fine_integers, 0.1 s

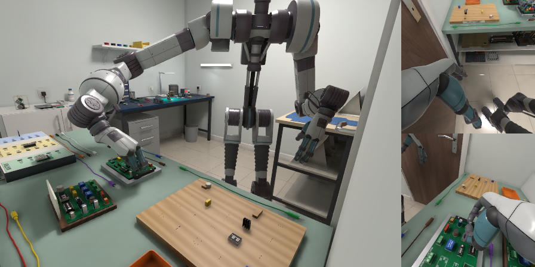R 522 -454 38, -26 20 -95, 56 83 3, 0, tips 25 44 133, 27 72 135, 9 56 78. L 256 187 50, -40 -26 -88, -91 25 34, 119, tips 21 14 152, 30 -130 154, 6 -130 154. Base. Camera 1132 -182 376, -95 -8 -31, -9 100 2
52175,-45355,3833,-8145,-27073,-1765,0,2462,4403,13274,2720,7193,13472,858,5586,7823,25599,18718,5010,16730,-20478,-723,11900,2138,1356,15192,2990,-12963,15359,576,-13013,15448,0,0,0

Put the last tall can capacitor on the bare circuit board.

52162,-45360,3636,-8079,-27037,-1702,0,2583,5385,12852,2897,6215,12976,858,5588,7815,25566,18710,4986,16728,-20477,-718,11900,2133,1347,15195,2990,-12955,15361,574,-13005,15449,3,-5,-3
